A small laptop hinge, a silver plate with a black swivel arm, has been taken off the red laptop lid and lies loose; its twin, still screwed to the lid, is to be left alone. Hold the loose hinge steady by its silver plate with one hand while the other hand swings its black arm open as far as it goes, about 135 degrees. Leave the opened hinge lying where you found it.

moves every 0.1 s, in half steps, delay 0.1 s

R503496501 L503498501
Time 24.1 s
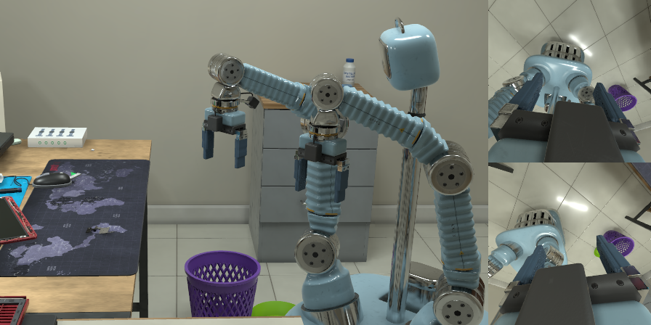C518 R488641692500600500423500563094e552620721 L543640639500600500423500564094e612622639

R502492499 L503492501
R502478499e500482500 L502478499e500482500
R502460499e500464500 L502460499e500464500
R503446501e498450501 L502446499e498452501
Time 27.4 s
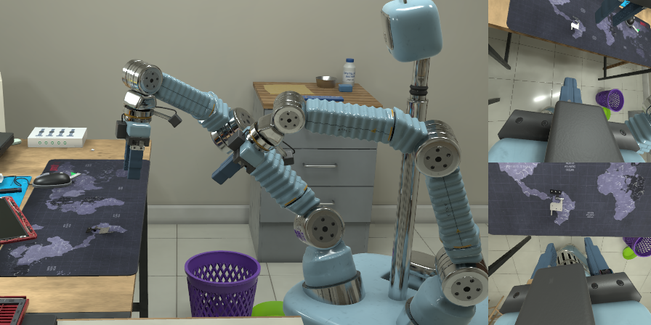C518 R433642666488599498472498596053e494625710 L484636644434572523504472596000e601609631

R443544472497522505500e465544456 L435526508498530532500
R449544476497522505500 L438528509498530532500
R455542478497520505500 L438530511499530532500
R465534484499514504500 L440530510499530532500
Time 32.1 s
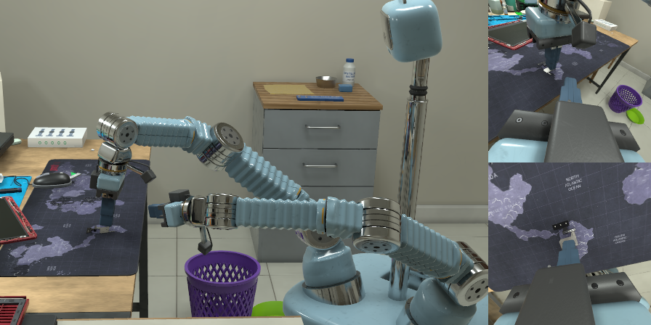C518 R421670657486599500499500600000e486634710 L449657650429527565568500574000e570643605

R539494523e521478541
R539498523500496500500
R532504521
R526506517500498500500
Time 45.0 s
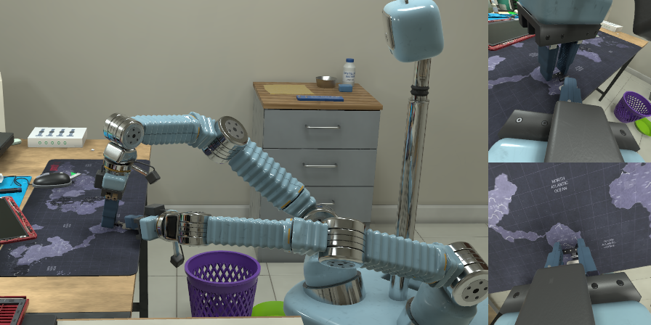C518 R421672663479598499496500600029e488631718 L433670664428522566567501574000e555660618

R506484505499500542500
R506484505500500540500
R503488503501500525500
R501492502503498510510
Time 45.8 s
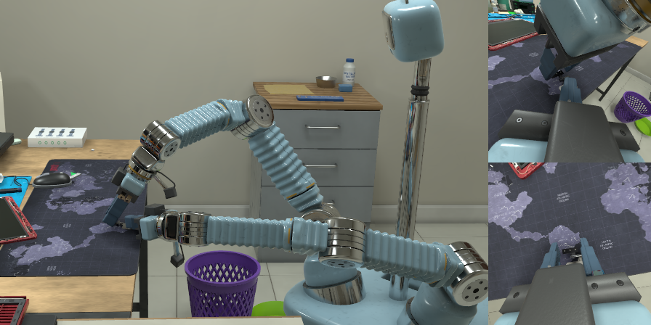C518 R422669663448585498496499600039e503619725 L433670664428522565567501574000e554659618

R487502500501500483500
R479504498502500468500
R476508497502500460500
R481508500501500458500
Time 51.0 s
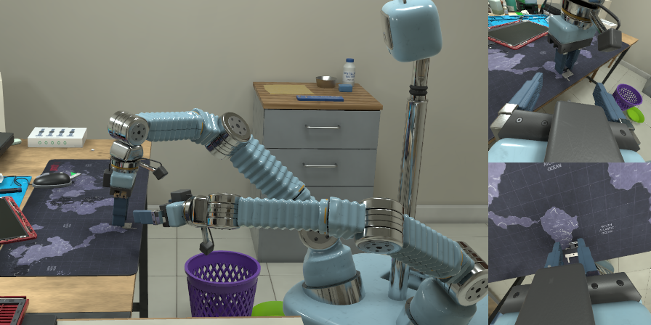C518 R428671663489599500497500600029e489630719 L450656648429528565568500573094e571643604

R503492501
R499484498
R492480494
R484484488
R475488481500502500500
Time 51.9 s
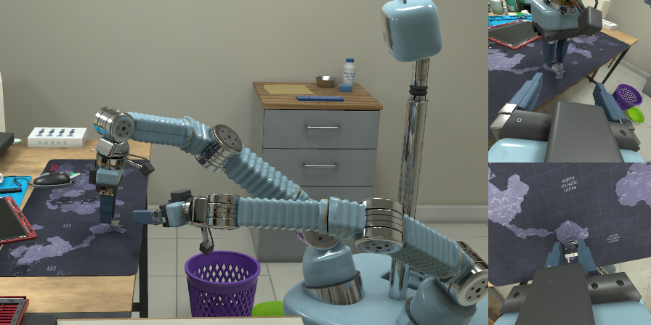C518 R420668658490600500498500600029e484635708 L450657648429528565568500573094e571643604

R479508481501502502500
R488510489
R494510495
R500506500
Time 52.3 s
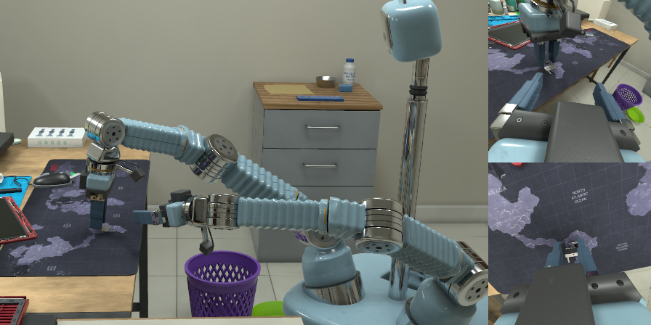C518 R416670655489599500499500600029e482640700 L450657648429528565568500573094e571643604

hold
hold
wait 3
R504498501
hold
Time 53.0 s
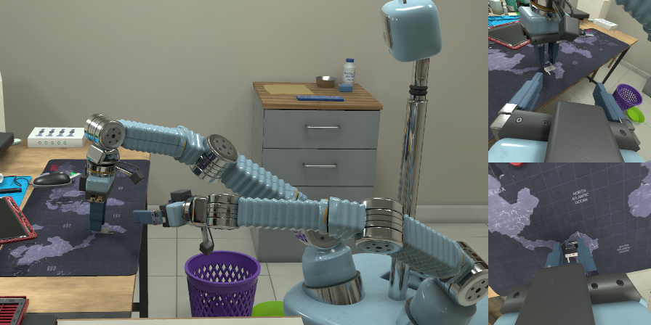C518 R416671655489599500499500600029e482640701 L450657648429528565568500573094e571643604

R504496501
hold
L504496499
hold
R503496501500500500524
hold
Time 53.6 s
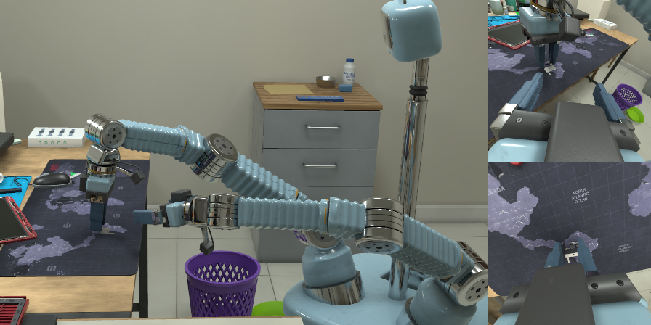C518 R416671655489599500499500600029e482640701 L450656648429528565568500573094e572643604

hold
hold
hold
hold
R504490499
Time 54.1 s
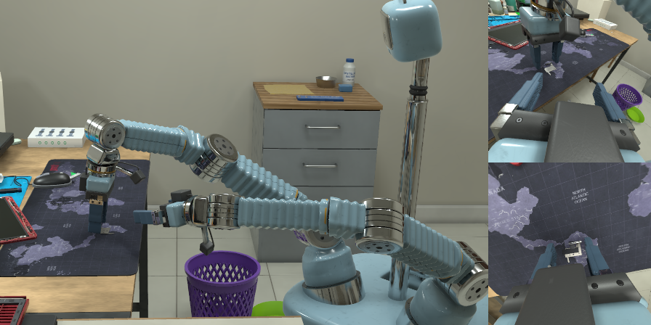C518 R416671655489599500499500600053e482640701 L450656648429528565568500573094e572643604

R504474499
R506456500499500503540
R509440501500500506540
R515430502500500508536
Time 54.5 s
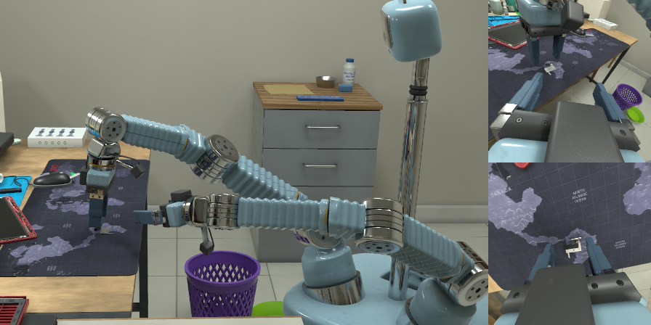C518 R416666655489599500499500600065e483639698 L450657648429528565568500573094e572643604

R523426501500500508500
R525432500500500506500
R523444501500500506500
R516466499
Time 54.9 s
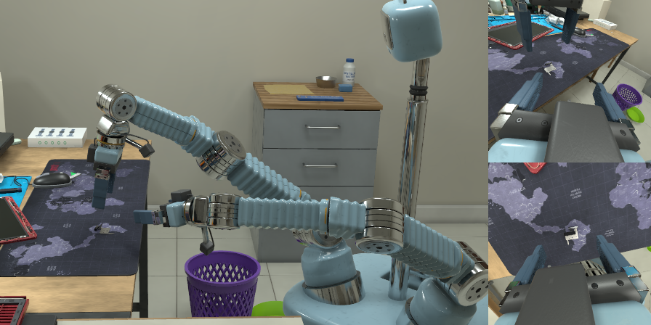C518 R420652655484599500499500600094e487635694 L450656648429528565568500573094e572643604

R509482501
hold
hold
hold
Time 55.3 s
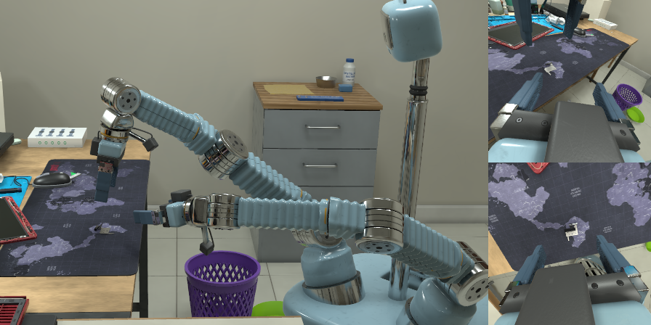C518 R421650655483598500499500600094e488634692 L450657648429528565568500573094e572643604

hold
hold
hold
hold
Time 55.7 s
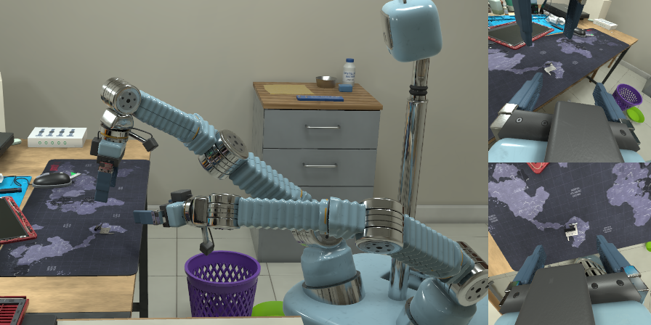C518 R421650655483598500499500600094e488634692 L450656648429528565568500573094e572643604

hold
hold
hold
hold
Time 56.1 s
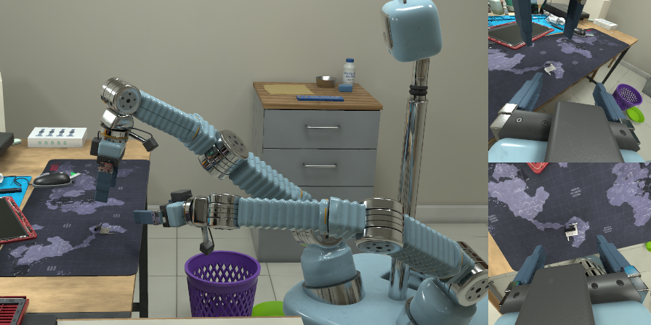C518 R421650655483598500499500600094e488634692 L450656648429528565568500573094e572643604

done
